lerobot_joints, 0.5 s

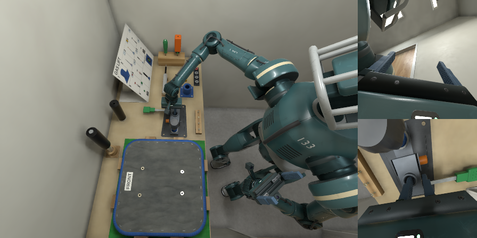R joints 79 70 -105 97 85 -63 -42, 422 -382 59, 2 6 -100, 94 -34 0, 25. L joints -10 18 -33 130 13 76 -149, 226 156 421, -6 11 99, 95 31 2, 110. Torso joints 412. Base. Camera 559 105 964, -16 -43 -89, -95 30 3
{"right_j1.pos": 78.8, "right_j2.pos": 69.9, "right_j3.pos": -104.7, "right_j4.pos": 97.5, "right_j5.pos": 85.2, "right_j6.pos": -62.7, "right_j7.pos": -41.6, "right_grip.pos": 23, "left_j1.pos": -10.0, "left_j2.pos": 18.1, "left_j3.pos": -32.9, "left_j4.pos": 129.5, "left_j5.pos": 12.6, "left_j6.pos": 75.7, "left_j7.pos": -148.6, "left_grip.pos": 100, "t1.pos": 411.5, "forward.pos": 0.0, "left.pos": 0.0, "turn_left.pos": 0.0}

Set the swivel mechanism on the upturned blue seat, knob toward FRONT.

{"right_j1.pos": 76.4, "right_j2.pos": 69.9, "right_j3.pos": -106.5, "right_j4.pos": 94.4, "right_j5.pos": 89.2, "right_j6.pos": -55.2, "right_j7.pos": -46.7, "right_grip.pos": 23, "left_j1.pos": -10.0, "left_j2.pos": 18.1, "left_j3.pos": -32.9, "left_j4.pos": 129.4, "left_j5.pos": 12.6, "left_j6.pos": 75.8, "left_j7.pos": -148.6, "left_grip.pos": 100, "t1.pos": 411.9, "forward.pos": 0.0, "left.pos": 0.0, "turn_left.pos": 0.0}
